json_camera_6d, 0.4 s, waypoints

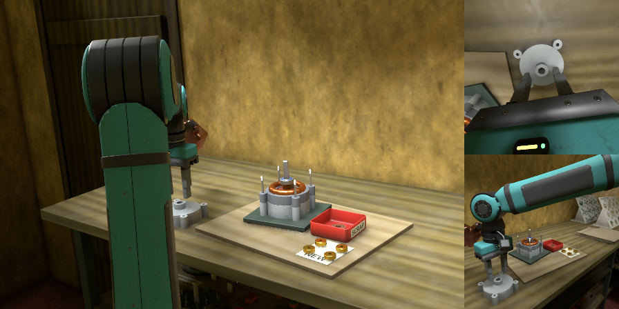R -133 92 1363, 8 96 26, -85 -7 52, 44. Camera 509, -7 -96 -26
{"arm": {"position": [-0.133, 0.092, 1.363], "rotation": [-0.523, 0.260, -0.812, -0.849, -0.073, 0.523], "gripper": 0.044}}

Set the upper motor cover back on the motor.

{"arm": {"position": [-0.131, 0.121, 1.371], "rotation": [-0.522, 0.260, -0.812, -0.849, -0.075, 0.522], "gripper": 0.044}}
